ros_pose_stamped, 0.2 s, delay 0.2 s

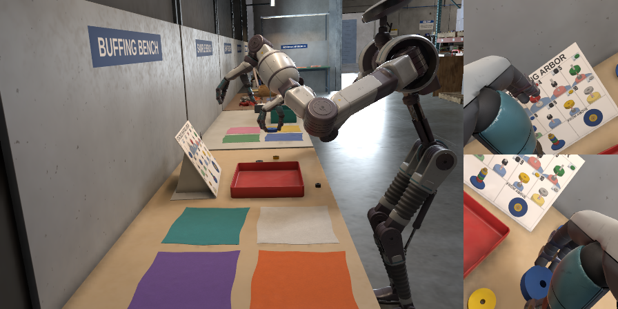R 623 -66 199, 0 -1 -100, 99 16 0, 46, tips 21 24 153, 30 90 154, 5 91 154. L 776 151 376, 0 0 -100, -100 0 0, 119, tips 22 14 152, 30 -130 154, 6 -130 154. Base. Camera 614 2005 586, 10 -96 -24, -99 -9 -5
right_pose: {position: {x: 0.6230, y: -0.0659, z: 0.1993}, orientation: {x: 0.648, y: 0.762, z: -0.006, w: 0.004}}
right_gripper: {position: 0.0465}
right_thumb: {thumb_x: 0.0212, thumb_y: 0.0237, thumb_z: 0.1531}
right_index: {index_x: 0.0301, index_y: 0.0904, index_z: 0.1543}
right_middle: {middle_x: 0.0055, middle_y: 0.0907, middle_z: 0.1542}
left_pose: {position: {x: 0.7764, y: 0.1507, z: 0.3757}, orientation: {x: -0.707, y: 0.707, z: 0.001, w: 0.001}}
left_gripper: {position: 0.1190}
left_thumb: {thumb_x: 0.0216, thumb_y: 0.0136, thumb_z: 0.1519}
left_index: {index_x: 0.0299, index_y: -0.1296, index_z: 0.1536}
left_middle: {middle_x: 0.0058, middle_y: -0.1301, middle_z: 0.1545}
base: {forward: 0.0000, left: 0.0000, turn_left: 0.000}

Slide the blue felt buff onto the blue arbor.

right_pose: {position: {x: 0.7138, y: -0.0859, z: 0.2069}, orientation: {x: 0.666, y: 0.746, z: -0.001, w: 0.009}}
right_gripper: {position: 0.0318}
right_thumb: {thumb_x: 0.0224, thumb_y: 0.0367, thumb_z: 0.1503}
right_index: {index_x: 0.0299, index_y: 0.0808, index_z: 0.1526}
right_middle: {middle_x: 0.0055, middle_y: 0.0865, middle_z: 0.1532}
left_pose: {position: {x: 0.7763, y: 0.1506, z: 0.3756}, orientation: {x: -0.707, y: 0.707, z: 0.001, w: 0.001}}
base: {forward: -0.0001, left: -0.0001, turn_left: 0.000}
